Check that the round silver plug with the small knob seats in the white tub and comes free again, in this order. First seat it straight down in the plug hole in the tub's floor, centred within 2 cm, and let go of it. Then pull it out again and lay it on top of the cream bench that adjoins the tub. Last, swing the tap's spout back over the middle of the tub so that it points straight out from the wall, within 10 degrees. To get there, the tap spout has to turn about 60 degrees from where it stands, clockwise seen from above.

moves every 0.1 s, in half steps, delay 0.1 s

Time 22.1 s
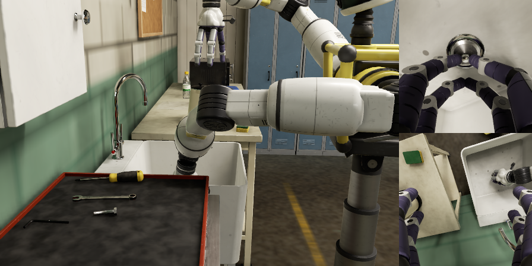C515 R515535716500600500471500404202t529383735i529616735m471616735r471384735e620472766 L477704651481597518432500427013t529519734i529480734m471490733r471509733e517558540

L502524498
L500500500
hold
hold
hold
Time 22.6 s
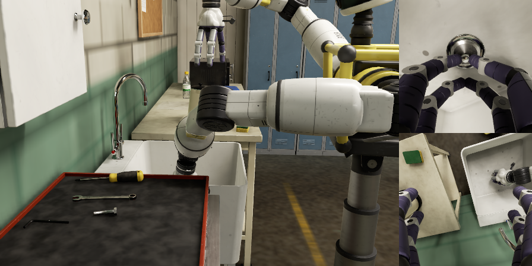C515 R515535716500600500471500404202t529383735i529616735m471616735r471384735e620472766 L477704651482597517432500427013t529518734i529480734m471490733r471509733e517558540

hold
hold
L502502498t500483492i500526489m500524488r500476487
Lt500496499i500506498m500506498r500494498
Lt500502500i500499500m500499500r500501500
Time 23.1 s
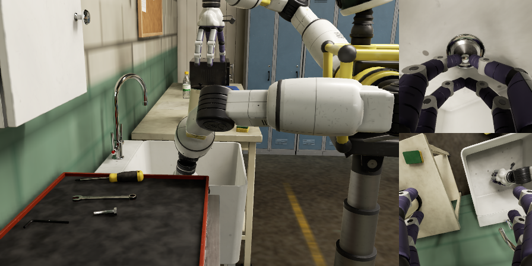C515 R515535716500600500471500404202t529383735i529616735m471616735r471384735e620472766 L477704651481597518432500427014t529519734i529480734m471490733r471509733e516558540

Lt500503500i500497500m500497500r500503500
Lt500507500i500494500m500492500r500508500
Lt500518500i500482500m500479500r500522500
Lt500521501i500480501m500480501r500521501
Lt500518501i500481501
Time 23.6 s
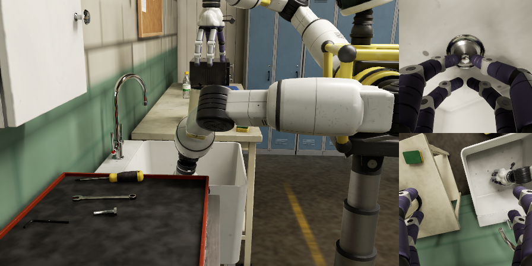C515 R515535716500600500471500404202t529383735i529616735m471616735r471384735e620472766 L477704650481597518432500427039t529532734i529468734m471474734r471525734e516558540

Lt500501501i500487501
Lt500493500i500495501r500502500
Li500508500
Li500510500r500501500
Li500508500m500499500
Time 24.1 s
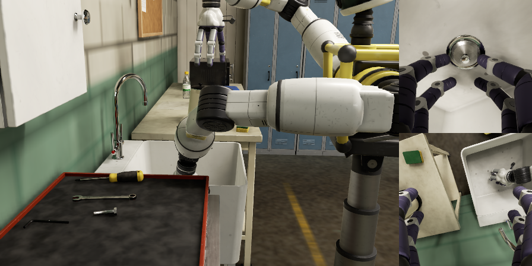C515 R515535716500600500471500404202t529383735i529616735m471616735r471384735e620472766 L477704650481597518432500427051t529536735i529459735m471466734r471534735e516558540

Lt500499500i500504500
hold
Li500502500
hold
Li500502500
hold
Li500503499
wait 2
Li500503499
hold
Li500504499
hold
Rt500502500i500498500m500498500r500502500
R497502490t500512500i500488500m500488500r500512500 L498490500
R493506477500498502500 L498476500
R491508465501496504500t500509499i500490499m500490499r500511499 L496448501i500504499
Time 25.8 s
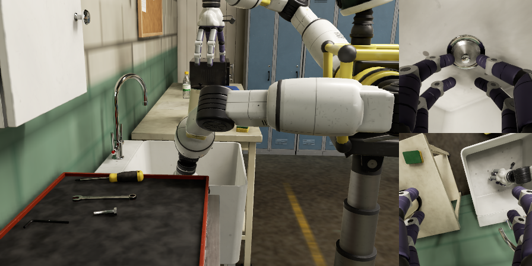C515 R515536715500600500471500404190t529392735i529608735m471608735r471392735e619472765 L477703651481597518432500427043t529535734i529466734m471465734r471535735e516557539

R491508463501496504500t500506500i500490500m500490500r500511500 L500426500i500499500
R491510465501496504500t500505500i500489500m500489500r500511500e490492489 L498402498
R489512467499496504500t500506500i500488500m500488500r500512500e492492489 L499392492500498498500i500498501
R489512467499496504500t500507500i500489500m500489500r500511500 L496388486498496498500
R489512467499496504500t500508500i500489500m500489500r500511500 L498386484500496498500
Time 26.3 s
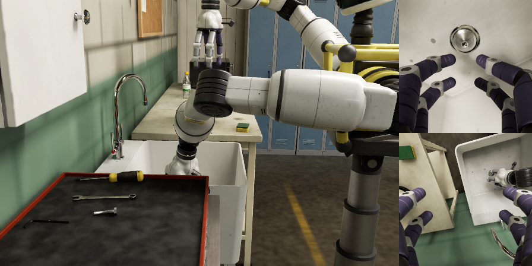C515 R512538706497600500474500403162t529403735i529590735m471590735r471410735e616471762 L476681649480596518432500426043t529535734i529466735m471465734r471535735e514539533

R489512467t500508500i500488500m500488500r500512500 L497388482500496498500e501426467
R489512467499498504500t500509500i500488500m500488500r500512500 L497390478499496496500e504428469
R489514467501496504500t500509500i500488500m500488500r500512500 L496388474497496496500
R492514469501496504500t500510500i500488500m500488500r500512500 L496392470498496498500
R489520463499496504500t500510500i500488500m500488500r500512500e490498489 L495392462498494498500
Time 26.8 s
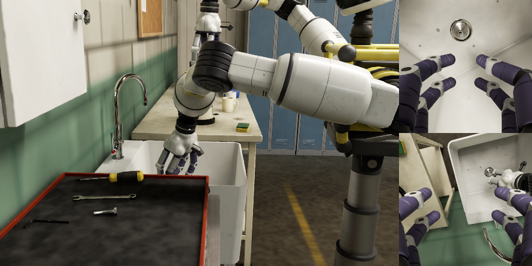C515 R509542697494600501477500403129t529418735i529572735m471572735r471429735e612470759 L476651643479596517435500424044t529535734i529465735m471465734r471535735e515520522

R486522460499496506500t500510500i500488500m500488500r500512500 L496396456500494498500
R483536450499494506500t500510500i500488500m500488500r500512500 L492398447500492498500
R479548434499494508500t500510500i500488500m500488500r500512500e471502482 L494404440500492498500
R475566427501492508500t500511500i500488500m500488500r500512500e466502475 L490410433500492500500
R477570424501492508500t500512500i500488500m500488500r500512500e464504473 L492416426498492500500
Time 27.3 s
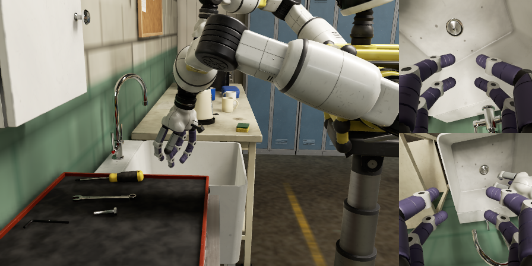C515 R503551684488599501482499402093t529434735i529553735m471553735r471447735e605470754 L474624630477596517440500420044t529535734i529465735m471465734r471535735e519504505

R477578426499492510500t500512500i500488500m500488500r500512500e462510475 L492422418498492500500
R478580432499494510500t500512500i500488500m500488500r500512500e462510477 L490426415500492500500
R481584436499494508500t500512500i500488500m500488500r500512500e460516477 L489436409500490500500
R479586436499492508500t500512500i500488500m500488500r500512500e460516473 L489440405500490500500
R481592440499492508500t500512500i500494500m500494500r500506500e456520472 L490444400500490500500
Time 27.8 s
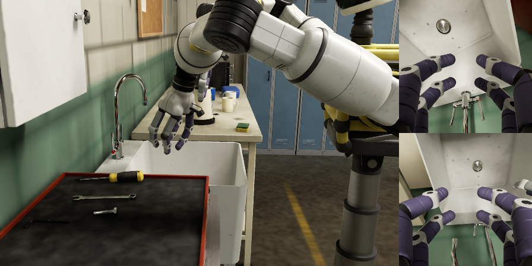C515 R497573665482598502488500401054t529455735i529534735m471534735r471466735e593473745 L471605608474595516447500415044t529535734i529465735m471465734r471535735e525493482

R482590442499494508500t500512500i500495500m500495500r500505500e458520472 L490448398500490500500
R482594446499494506500t500512500i500497500e455524470 L489448396498490500500
R481596452499494506500t500504499i500491498m500491498r500509498e455528470 L489450396498490500500
R481600462499496506500t500501500i500499500m500499500r500501500e456530474 L488450399500490500500
R482602474499498506500t500502500e458534478 L490452398500490502500
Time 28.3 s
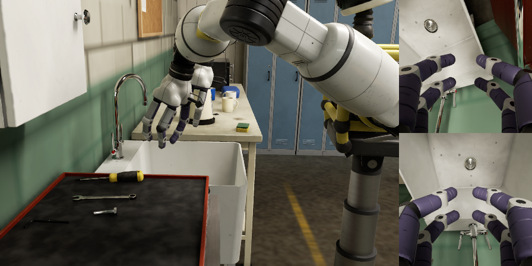C515 R491598651477597502493501400029t529470734i529525734m471525734r471476734e580479735 L468591581470594515454500411044t529535734i529465735m471465734r471535735e535488458

R483604482499498504500e459540482 L490450398498490502500
R484606486r500498500e459544482 L490450398498490502500
R481606493498498502500e461548483 L488450401498488500500
R481610495e456576502 L487450397498488500500
R481610497e457588510 L488450401498490502500
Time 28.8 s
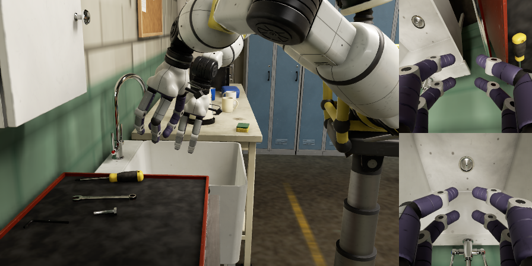C515 R487625646476597502495501400029t529473734i529527735m471527735r471473734e568493730 L465578555467593514462500407044t529535734i529465735m471465734r471535735e547488437

R480610501499500504500e462578499 L489452405500490502500
R482608501e466564489 L493464420498492500500
R482608501e467562484 L494472440498494500500
R480606503e469562482 L496486470498496500500
R482612505e470578488
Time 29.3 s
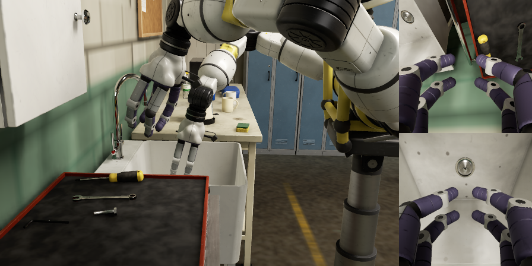C515 R482654646475597501495500400029t529473734i529527735m471527735r471473734e558512727 L463568535464593513468501405044t529535734i529465735m471465734r471535735e556490424

R482608505e477596507
R484608504e478598503
R486608504e486608512
R488606502e489604508
R490586503e492578499
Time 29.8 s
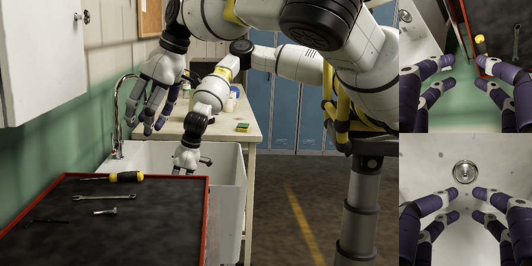C515 R478683646476597501495500400029t529473734i529527735m471527735r471473734e552539727 L463568534464593512468500405044t529535734i529465735m471465734r471535735e556490425

R492562503e499556504
R496534503e501542508
hold
hold
hold
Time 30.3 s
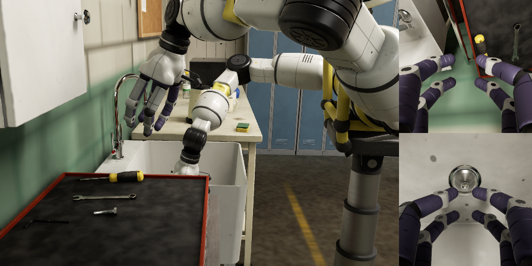C515 R477694646474597501495500400029t529473734i529527735m471527735r471473734e552547727 L462567534464593512468500405044t529535734i529465735m471465734r471535735e556489425

R496510503
R494520503
R494528503
R496530501
R498528500
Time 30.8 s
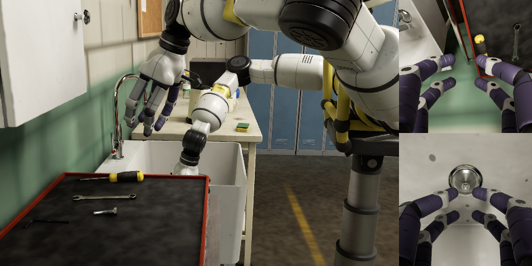C515 R476698647474597501495500400029t529473734i529527735m471527735r471473734e552551726 L463568534464593512468500405044t529535734i529465735m471465734r471535735e556489425

R500522500
R500516500
R502514500
hold
hold
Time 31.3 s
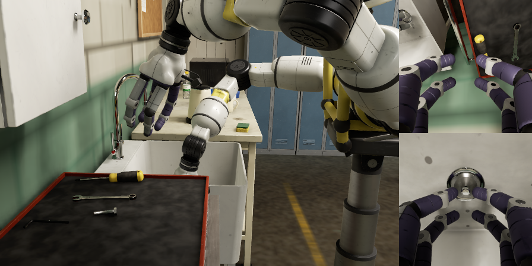C515 R476704647474597501495500400029t529473734i529527735m471527735r471473734e551554726 L463568534464593512468500405044t529535734i529465735m471465734r471535735e556489425

hold
hold
Rt500505500i500495500m500495500r500505500
hold
Rt500505500i500495500m500495500r500505500
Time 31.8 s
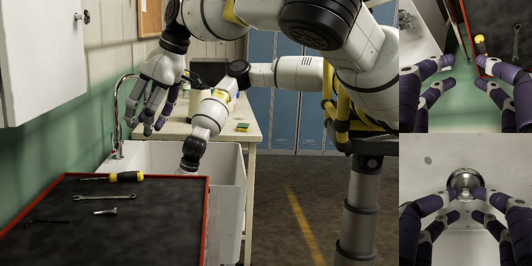C515 R476703647474597501495500400021t529477734i529524735m471524735r471476734e551554726 L463568534464593512468500405044t529535734i529465735m471465734r471535735e556489425

Rt500505500i500495500m500495500r500505500
Rt500505500i500499500m500495500r500505500
Rt500499500m500495500r500505500
Rm500495500r500505500
Rm500495500r500505500
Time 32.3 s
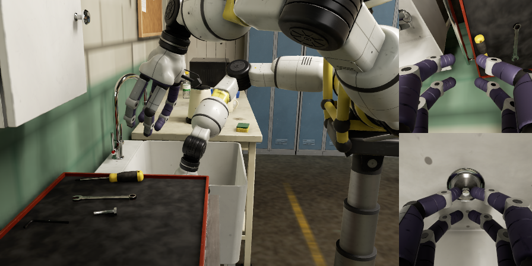C515 R476703647474597501495500400019t529478735i529523735m471516735r471484735e551554726 L463568534464593512468500405044t529535734i529465735m471465734r471535735e556489425

Rm500494500r500505500
Rm500494500r500505500
Rt500501499i500498499m500499499r500501499
Rt500511496i500484494m500487493r500513494
Rt500521491i500469486m500473485r500527485
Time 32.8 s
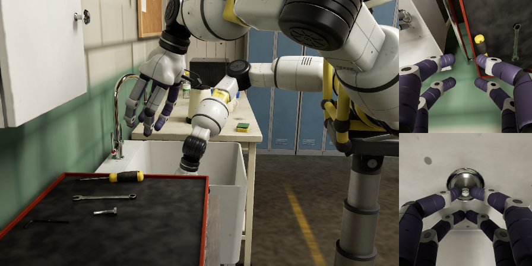C515 R476703647474597501495500400016t529479734i529521735m471510734r471489734e551554726 L462568534464593512468500405044t529535734i529465735m471465734r471535735e556489425

Rt500527488i500460480m500463479r500536480
Rm500464480
R500500500t500525488
hold
R500500500500498500500
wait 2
R500490500
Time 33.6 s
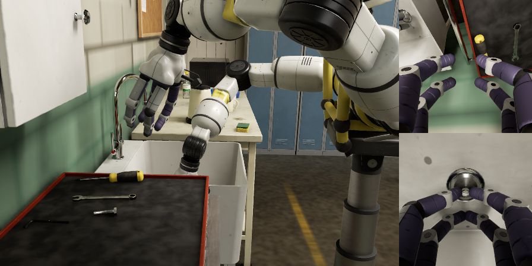C515 R476704647474597501495500400013t530481733i529520734m471509733r471490733e551555726 L463568534464593512468500405044t529535734i529465735m471465734r471535735e556489425

R500480500e500480502
R500466500
R500452500
R501434504
R501412506500502498500e511442523
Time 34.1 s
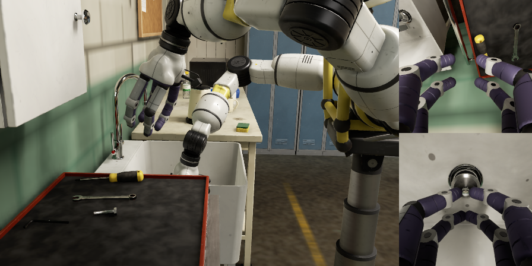C515 R476694647473596501496500400013t529481733i529520734m471509733r471490733e552548728 L462568534464593512468500405044t529535734i529465735m471465734r471535735e556489425

R502394512500504498500e513430522
R505392518500504498500e518430526
R503392522500504498500e522430529
R501392524502504498500
R503390522501504496500
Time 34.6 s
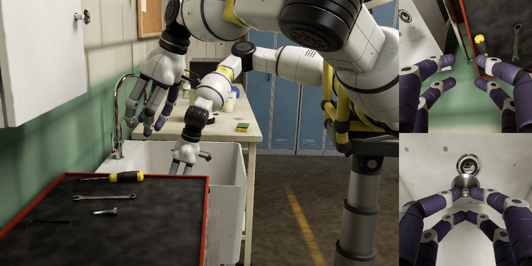C515 R476665651472596501492499400013t529481733i529520734m471509733r471490733e558529736 L462568534464593512468500405044t529535734i529465735m471465734r471535735e556490425

R505392522501506496500e525440523
R503390522500506498500e527436520
R503392522500504498500e529442522
R504392526502504498500e532446524
R504392528502506498500e533444522
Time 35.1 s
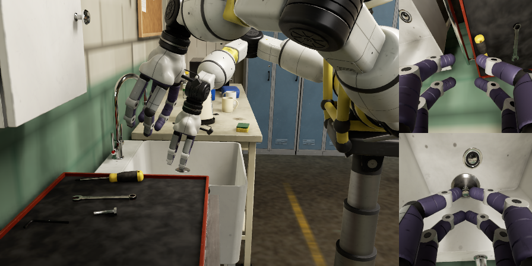C515 R478636657473596502489499401013t529481733i529520734m471509733r471490733e567513744 L463568534464593512468500405044t529535734i529465735m471465734r471535735e556490424

R507396533502506498500e536450525
R508400543502508498500e538454529
R510408559501508496500e546460538
R512414573500510498500e551464543
R516430585500510498500e556474551
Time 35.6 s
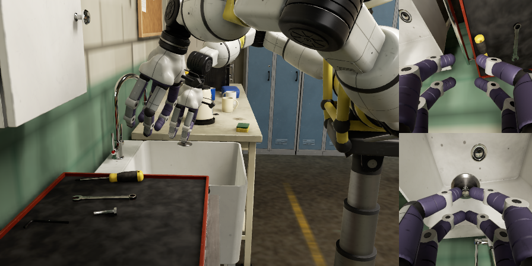C515 R481611670473596504482499402013t529481733i529520734m471509733r471490733e579502753 L463568534464593512468500405044t529535734i529465735m471465734r471535735e556490424

R519442594502510498500e558482554
R521464602502512498500e558494556
R521476606502512498500e558500556
R521490608502512498500e558508556
R522498610502512498500e558512554
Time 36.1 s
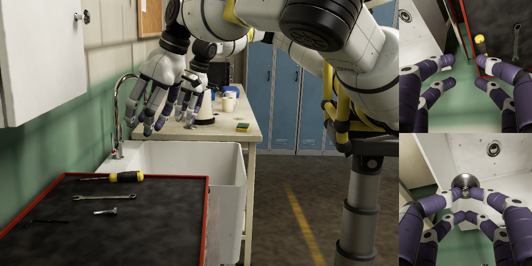C515 R487601696474596506473499404013t529481733i529520734m471509733r471490733e595501769 L463568534464593512468500405044t529535734i529465735m471465734r471535735e556490424

R524506614502512498500e558518552
R522506610502510498500e557518548
R522506610502512498500e557518546
R522508610502512500500e557520542
R522508610502512500500e556522541
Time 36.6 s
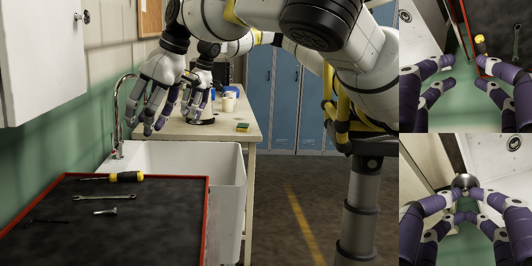C515 R494603728475596508463498407013t529481733i529520734m471509733r471490733e612506783 L463568534464593512468500405044t529535734i529465735m471465734r471535735e556490424

R523508608502510500500e556522537
R524504610504512499500e555522535
R524506612504512499500e553524531
R521506606502512498500e548522527
R521512608502510498500e548524526
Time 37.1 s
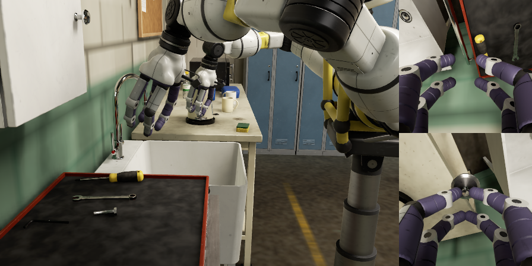C515 R500604755476597510455499411013t529481733i529520734m471509733r471490733e628514792 L463568534464593512468500405044t529535734i529465735m471465734r471535735e556490424

R520526600502510500500
R521546590504510499500e536552525
R514568569504508499500
R508582543
R503572518
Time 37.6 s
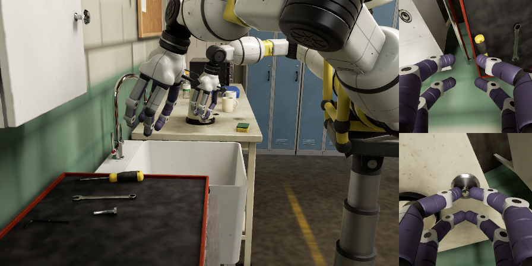C515 R505618775478597512449499414013t529481733i529520734m471509733r471490733e636525798 L463567534464593512468500405044t529535734i529465735m471465734r471535735e556490425

R503550506502502502500 L500500498
R500524498
R500508498
hold
hold
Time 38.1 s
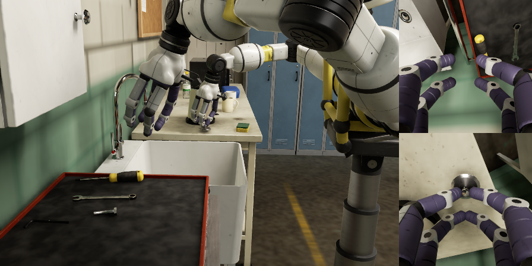C515 R505625776477597513449500414013t529481733i529520734m471509733r471490733e636527798 L462568534464593512468500405044t529535734i529465735m471465734r471535735e556490425

R500502498
R500506498
R500510498
R500512500
R500512500
R500510500
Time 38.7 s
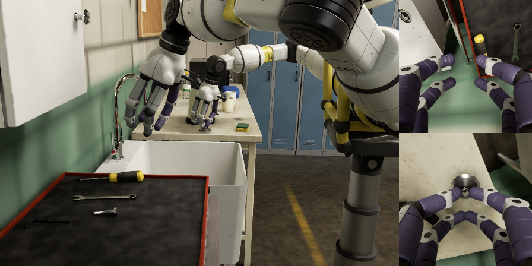C515 R505627776477597513449500414013t529481733i529520734m471509733r471490733e636528798 L462567534464593512468500405044t529535734i529465735m471465734r471535735e556490425

R500510500
R500510500
R500500500
hold
hold
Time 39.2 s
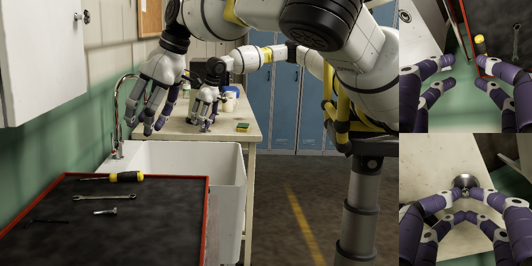C515 R505629776477597513449500414013t529481733i529520734m471509733r471490733e635529798 L463567534464593512468500405044t529535734i529465735m471465734r471535735e556490425

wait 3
Rt500524489i500463482m500467482r500533482
Rt500512496i500482493m500483493r500517493
Rt500499500i500500501m500500501r500500501
Rt500498500i500502500m500502500r500498500
Rt500496499i500504499m500504499r500496499
Rt500489500i500511499m500517500r500484500
Rt500483500i500517500m500521501r500479501
Rt500490501i500510501m500518501
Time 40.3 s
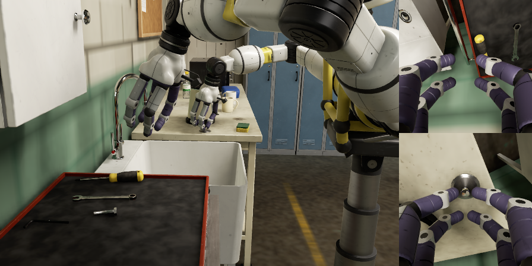C515 R505629776477597513449500414039t529468734i529532734m471525734r471475734e635529798 L462567534464593512468500405044t529535734i529465735m471465734r471535735e556490425

Rt500498501i500503501r500491501
hold
Ri500499500
Rr500499500
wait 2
R500486500
R500466500
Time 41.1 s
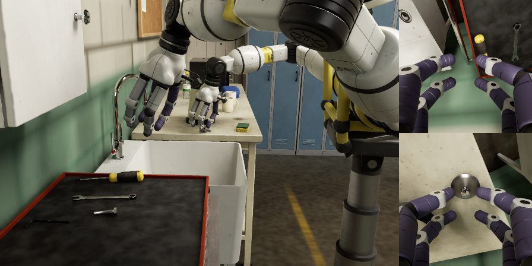C515 R505629776477597513449500414044t529465735i529535735m471534734r471465735e636529798 L462568534464593512468500405044t529535734i529465735m471465734r471535735e556490425

R497438492500498502500
R493422481503496506500
R486418456504488512500e510478499
R476424433505482518500e510478499
R470438415505476523500e508486499
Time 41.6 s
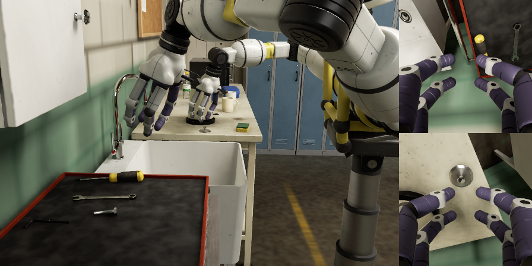C515 R502611770470595513454498411044t529465735i529535735m471534734r471465735e638524798 L462567534464593512468500405044t529535734i529465735m471465734r471535735e556490425

R466448406506474527500e508494501
R466456402506472529500e506498501
R466454404504472530500e506498501
R466454402502472530500
R464454404502472530500
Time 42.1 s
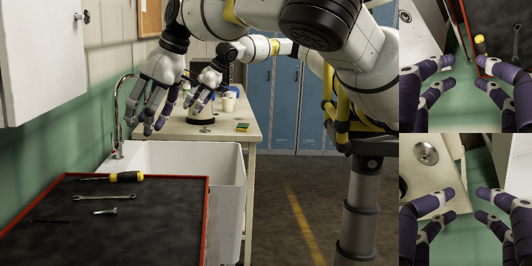C515 R492597745446583510476496403044t529466735i529535735m471534734r471465735e638522798 L462568534464593512468500405044t529535734i529465735m471465734r471535735e556490425

R464458406504470528500
R462458406502470528500e489498495
R456462405500470528500e483500494
R451462408500472528500e477502493
R445468411500472526500e468504490
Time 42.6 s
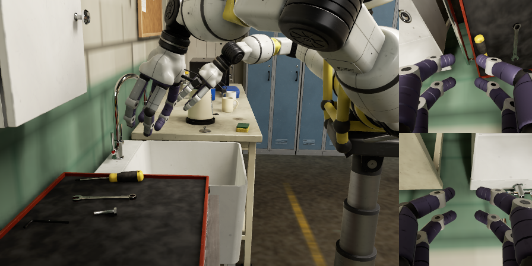C515 R480585720426568498502499400044t529466735i529535735m471534734r471465735e632521796 L463567534464593512468500405044t529535734i529465735m471465734r471535735e556490425

R437470414497472525500e464504489
R434474418495472521500e458506486
R435480428495474519500e458510486
R446486445496480517500e464508487
R460490463498486512500
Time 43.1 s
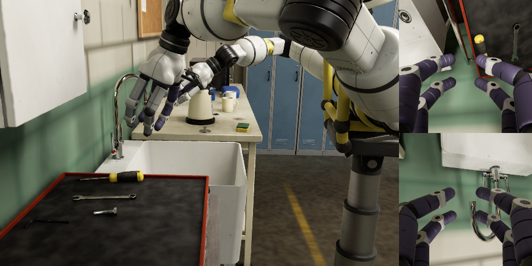C515 R463577698418554479525500403044t529466735i529535735m471534734r471465735e620521791 L462567534464593512468500405044t529535734i529465735m471465734r471535735e556489425

R481494482497492507500
R493498497
hold
hold
R479500495
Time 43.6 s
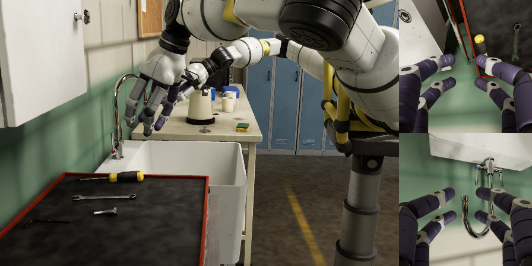C515 R459576694417551475529500404044t529466735i529535735m471534734r471465735e619521791 L462567534464593512468500405044t529535734i529465735m471465734r471535735e556490425

R456500490498500502500
R437502483
R431504482
R428500478
R428500476e442486460
